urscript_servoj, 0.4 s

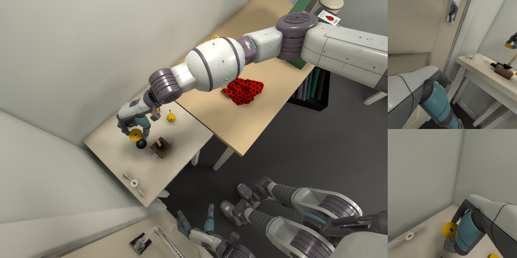R joints 76 14 -87 90 56 -46 52, 625 278 954, -23 32 -92, 81 59 1, 27, tips 21 24 153, 22 89 155, 9 55 80. L joints -45 1 10 123 -16 -12 93, 252 295 741, 66 -40 -64, -49 -87 4, 119, tips 21 14 152, 30 -130 154, 6 -130 154. Torso joints 556. Base. Camera 308 281 1611, 26 -26 -93, -67 -74 2
servoj([1.3347, 0.2467, -1.5113, 1.5650, 0.9762, -0.7986, 0.9047]) # right
rq_move(196) # right
set_thumb([0.021, 0.024, 0.153]) # right
set_index([0.022, 0.089, 0.155]) # right
set_middle([0.009, 0.055, 0.080]) # right
servoj([-0.7872, 0.0186, 0.1676, 2.1468, -0.2844, -0.2168, 1.6279]) # left
rq_move(0) # left
set_thumb([0.021, 0.014, 0.152]) # left
set_index([0.030, -0.130, 0.154]) # left
set_middle([0.006, -0.130, 0.154]) # left
set_torso([0.556])
set_base([0.000, 0.000, 0.0000])

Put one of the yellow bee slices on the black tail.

servoj([1.3664, 0.2981, -1.5123, 1.6181, 1.1496, -0.7851, 0.7109]) # right
rq_move(229) # right
set_thumb([0.022, 0.042, 0.149]) # right
set_index([0.024, 0.071, 0.151]) # right
set_middle([0.009, 0.055, 0.079]) # right
servoj([-0.7871, 0.0187, 0.1676, 2.1470, -0.2846, -0.2180, 1.6277]) # left
set_base([0.000, 0.000, -0.0001])
